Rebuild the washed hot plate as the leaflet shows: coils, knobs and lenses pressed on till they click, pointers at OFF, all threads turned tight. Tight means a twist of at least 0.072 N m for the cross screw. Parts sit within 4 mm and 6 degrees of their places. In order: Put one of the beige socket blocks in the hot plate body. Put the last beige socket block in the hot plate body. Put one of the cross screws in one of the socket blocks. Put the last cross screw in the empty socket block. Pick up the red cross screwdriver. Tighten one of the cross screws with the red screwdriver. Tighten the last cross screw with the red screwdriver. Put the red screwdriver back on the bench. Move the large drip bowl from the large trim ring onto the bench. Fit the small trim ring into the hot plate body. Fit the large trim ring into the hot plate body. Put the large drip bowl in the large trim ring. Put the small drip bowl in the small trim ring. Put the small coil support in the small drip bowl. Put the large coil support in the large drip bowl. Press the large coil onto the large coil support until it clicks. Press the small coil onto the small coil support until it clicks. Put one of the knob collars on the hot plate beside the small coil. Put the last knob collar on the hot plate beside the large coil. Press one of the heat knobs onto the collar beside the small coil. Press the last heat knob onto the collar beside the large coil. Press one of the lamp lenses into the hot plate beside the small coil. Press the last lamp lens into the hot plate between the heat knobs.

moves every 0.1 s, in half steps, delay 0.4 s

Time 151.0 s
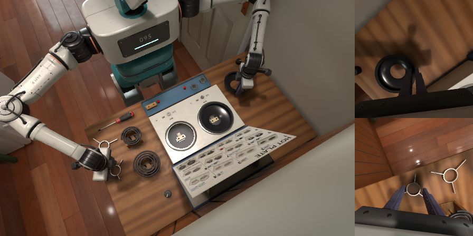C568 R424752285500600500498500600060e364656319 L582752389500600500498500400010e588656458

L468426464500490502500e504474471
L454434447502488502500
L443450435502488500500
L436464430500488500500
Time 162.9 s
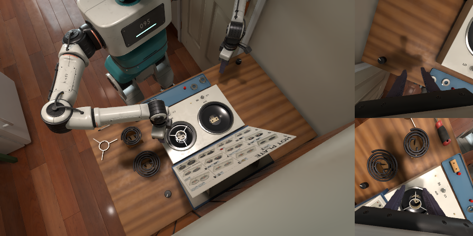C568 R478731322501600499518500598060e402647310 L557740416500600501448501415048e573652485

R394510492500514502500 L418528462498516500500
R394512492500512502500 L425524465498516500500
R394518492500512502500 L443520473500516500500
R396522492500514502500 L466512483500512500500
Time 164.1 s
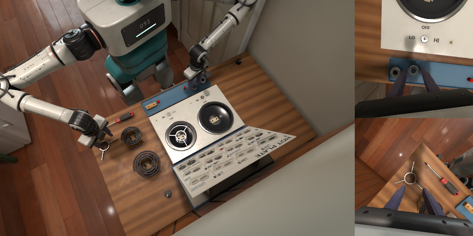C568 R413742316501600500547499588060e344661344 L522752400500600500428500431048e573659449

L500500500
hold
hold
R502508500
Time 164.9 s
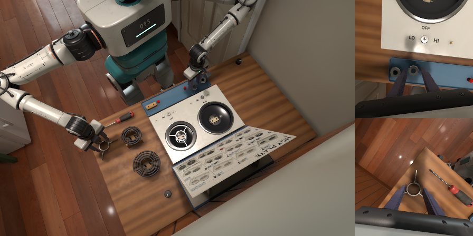C568 R406752316500600500552500585060e342662347 L523752400500600500428500431048e573659449

R500508500
hold
R500500500
R502500500500500500460
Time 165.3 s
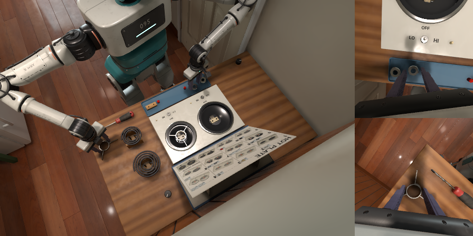C568 R407757315500600500552500585060e343660344 L522752400500600500428500431048e573659449

R502500500500500500460
R500500500500500500460
hold
hold
R500500500500500500460
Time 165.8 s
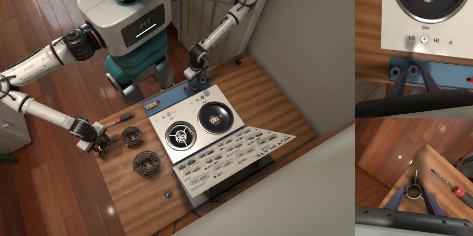C568 R407758315500600500553500585060e344660343 L522752400500600500428500431048e573659449

R500496500500500500490
R500482500500500500490
R500464500500500500490
R500452500
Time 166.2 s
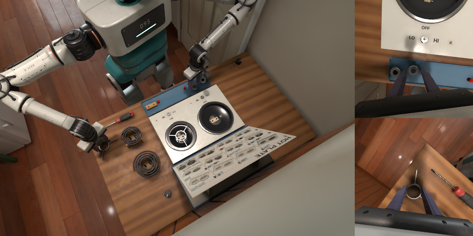C568 R407758315500600500553500585051e344660343 L522752400500600500428500431048e573659449

R502444502500498500500
R517438504500496500500
R539438508500492500500
R564446513500490500500
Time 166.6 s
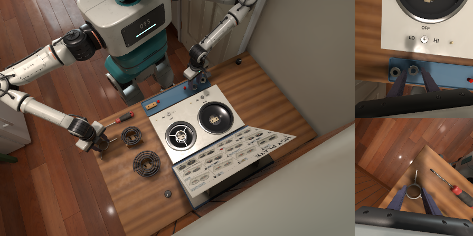C568 R407754315500600500553500585051e343660345 L522752400500600500428500431048e573659449

R584458519500488500500
R594468521500488500500
R599476522502490500500
R599482524502490500500
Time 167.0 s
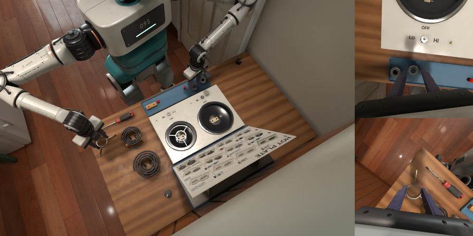C568 R412739317500600499549500587051e345659342 L522752400500600500428500431048e573659449

R599486524500490500500e597470430
R601490521500490498500
R601492521500492498500
R601494523502492498500
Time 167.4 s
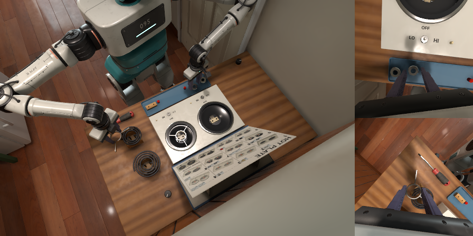C568 R431733321500600500542500591051e357656329 L522752400500600500428500431048e573659449

R601496523500490498500
R601498521500490498500e608482479
R601498521500490498500e606486487
R601498521500490498500
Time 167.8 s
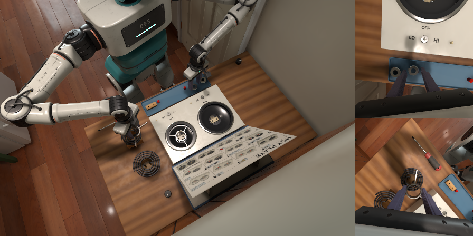C568 R453730326499600500536501593051e380650315 L522752400500600500428500431048e573659449

R599502524500492500500
R601502521500492498500
R601504523500490498500
R599504522500490498500
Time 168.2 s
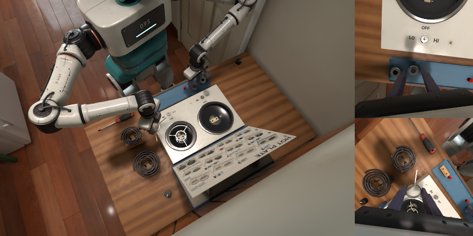C568 R475730331499600500529501596051e405647310 L523752400500600500428500431048e573659449

R601506521500490498500
R601508521500490498500
R601510521500490498500
R600510519500490498500
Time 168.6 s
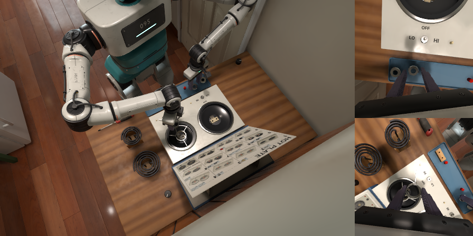C568 R497730336499600500522500598051e428648312 L523752400500600500428500431048e573659449

R598512520500490498500
R596516518499488496500
R589518515497488497500
R566518510498490498500
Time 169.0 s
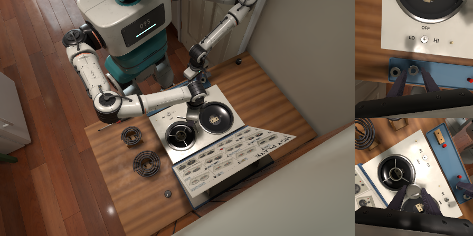C568 R522732342499600500514500599051e454653324 L523752400500600500428500431048e573659449

R540518506498492498500
R520512500
R508504498500498498500
R502500498
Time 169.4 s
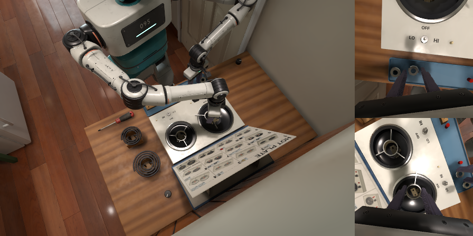C568 R540735347499600500506500600051e467657337 L523752400500600500428500431048e573659449

hold
hold
R502504498
R503510495500502498500
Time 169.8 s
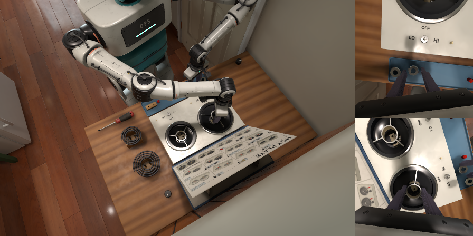C568 R546738348500600500502500600051e472659343 L522752400500600500428500431048e573659449

R503520497
R500526500
R500520500
R500508500500500500510
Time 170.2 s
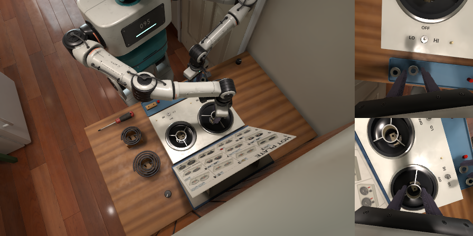C568 R546739348500600500502500600051e472660343 L522752400500600500428500431048e573659449

R500502500500500500506
hold
hold
R500498500
